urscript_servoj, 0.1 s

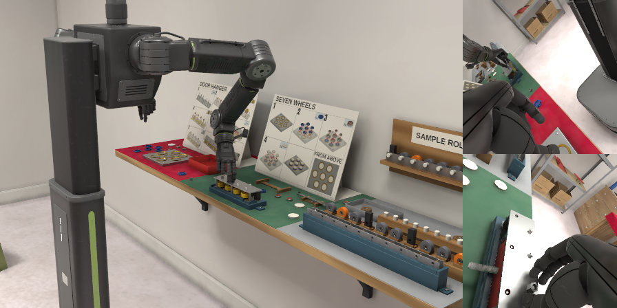R joints 90 17 -139 105 93 -76 -157, 346 -178 66, 0 0 -100, -47 -88 0, 18, tips 13 24 104, 20 54 105, 5 55 105, -8 34 55, -18 33 50. L joints 88 94 -112 113 121 -65 -94, 313 357 180, 0 0 -100, 14 99 0, 18, tips 13 -18 104, 13 -61 106, 6 -37 62, -8 -34 55, -18 -33 50. Torso joints 825. Base. Camera -704 -1614 640, 57 78 -27, 81 -59 1
servoj([1.5693, 0.2969, -2.4306, 1.8334, 1.6248, -1.3231, -2.7399]) # right
rq_move(198) # right
set_thumb([0.013, 0.024, 0.104]) # right
set_index([0.020, 0.054, 0.105]) # right
set_middle([0.005, 0.055, 0.105]) # right
set_ring([-0.008, 0.034, 0.055]) # right
set_little([-0.018, 0.033, 0.050]) # right
servoj([1.5319, 1.6348, -1.9570, 1.9653, 2.1055, -1.1303, -1.6453]) # left
rq_move(198) # left
set_thumb([0.013, -0.018, 0.104]) # left
set_index([0.013, -0.061, 0.106]) # left
set_middle([0.006, -0.037, 0.062]) # left
set_ring([-0.008, -0.034, 0.055]) # left
set_little([-0.018, -0.033, 0.050]) # left
set_torso([0.825])
set_base([0.000, 0.000, 0.0000])

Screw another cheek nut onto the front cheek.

servoj([1.5675, 0.3000, -2.4268, 1.8261, 1.6352, -1.3247, -2.7367]) # right
rq_move(214) # right
set_thumb([0.013, 0.027, 0.104]) # right
set_index([0.020, 0.050, 0.105]) # right
set_middle([0.005, 0.052, 0.105]) # right
servoj([1.5321, 1.6351, -1.9564, 1.9670, 2.1023, -1.1298, -1.6422]) # left
rq_move(199) # left
set_thumb([0.013, -0.018, 0.105]) # left
set_index([0.012, -0.060, 0.105]) # left
set_ring([-0.008, -0.034, 0.054]) # left
set_little([-0.017, -0.033, 0.050]) # left
set_base([0.000, 0.000, 0.0001])
